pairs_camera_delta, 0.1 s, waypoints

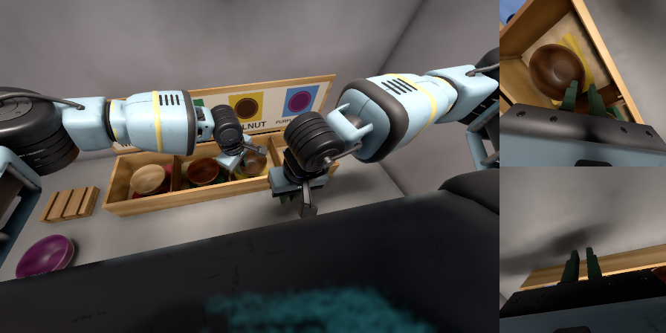R 98 81 431, 0 57 82, -98 16 -11, 15. L -28 4 568, 14 48 87, -55 77 -34, 21. Base. Head -12 55. Camera 550, 0 -57 -82

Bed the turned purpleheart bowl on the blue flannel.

R: position x=+0 y=+0 z=+0 | L: position x=-18 y=-15 z=-41 rotation rx=-0.2 ry=+0.0 rz=+0.0 | head pan=-0.5 tilt=-0.4
